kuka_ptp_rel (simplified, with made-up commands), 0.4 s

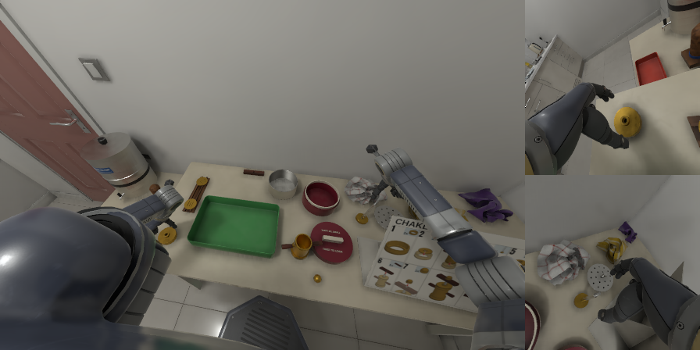R joints 30 65 -73 66 23 -92 86, 628 -275 211, 0 0 -100, 55 -83 0, 75, tips 15 2 124, 24 92 125, 7 92 125, -10 40 66, -22 40 59. L joints 99 63 -118 94 31 -92 135, 249 524 78, 0 0 -100, 53 -85 0, 88, tips 15 5 125, 24 -98 126, 6 -99 125, -10 -40 66, -21 -39 59. Torso joints 702. Base. Head 20 49. Camera 107 28 761, 62 23 -75, 35 -94 0

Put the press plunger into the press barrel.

R: PTP_REL {A1 -0.91, A2 -1.66, A3 -2.19, A4 -4.01, A5 -0.51, A6 4.60, A7 1.44}
R: GRIP(47.5)
R: SET_thumb({thumb_x 0.3, thumb_y 15.2, thumb_z 0.2})
R: SET_index({index_x -0.5, index_y -14.8, index_z -0.1})
R: SET_middle({middle_x 0.0, middle_y -12.8, middle_z 0.0})
L: PTP_REL {A1 0.00, A2 0.10, A3 0.10, A4 0.15, A5 0.10, A6 -0.14, A7 -0.03}
L: GRIP(88.9)
SET_torso({t1 -1.1})
